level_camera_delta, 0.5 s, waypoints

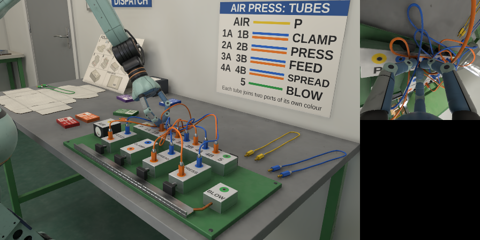R -62 338 934, 44 81 -39, 48 -58 -66, 8, tips 0 -16 147, 9 4 142, -8 4 142. Base. Camera 406, 0 34 94, 100 0 0

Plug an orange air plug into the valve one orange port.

R499507502501500501492t500498499i496500497m504499498 B500500500
